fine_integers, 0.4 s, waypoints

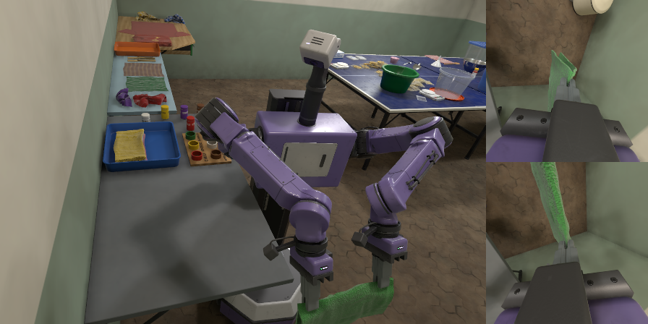R 635 -164 1021, 41 8 -91, 89 16 42, 4. L 599 32 1021, 41 8 -91, 89 16 42, 4. Base. Camera 966 -440 1632, -80 20 -57, 16 98 11
63454,-16421,102053,18100,21671,4796,437,59899,3163,102063,18084,21689,4803,412,0,0,0

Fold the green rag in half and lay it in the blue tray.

63370,-16586,102138,18065,21693,4804,324,59910,2983,102040,18041,21729,4818,91,-3,0,948
